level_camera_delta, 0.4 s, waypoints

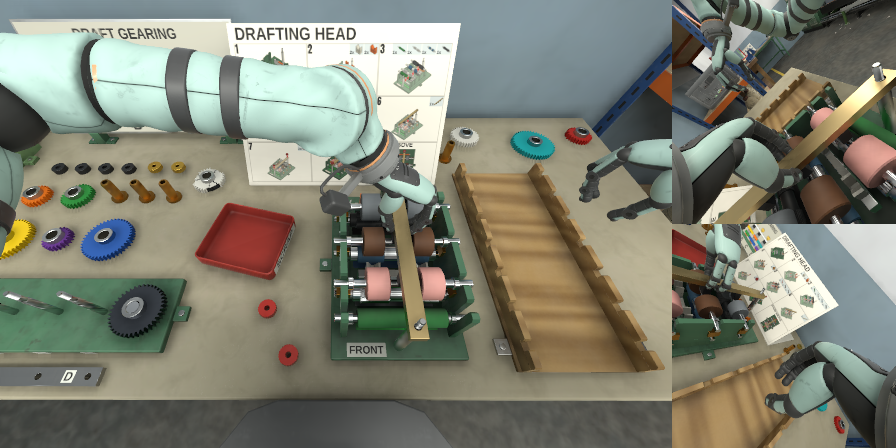R 341 270 215, 0 100 0, -42 0 91, 21, tips 13 22 104, 18 56 105, 3 56 105. L 97 329 221, 3 100 -5, -100 3 -1, 17, tips 13 -23 104, 18 -52 105, 3 -53 105. Base. Head 0 42. Camera 461, 0 83 56, 100 0 0

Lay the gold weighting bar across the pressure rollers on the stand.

R500500500500500500501t500500500i500500500m500500500 L500500500500500500508t500505500i500495500m500495500 B501500500 E497495
